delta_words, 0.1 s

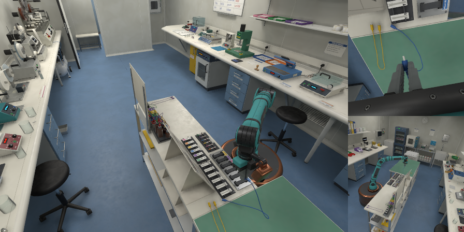R 324 738 530, 9 98 -17, 88 0 47, 10. Camera 981, 0 59 81, 100 1 0

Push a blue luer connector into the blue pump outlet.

R right 19 up 64 away 6 tipnear 9 cw 18 tipright 3 close 10
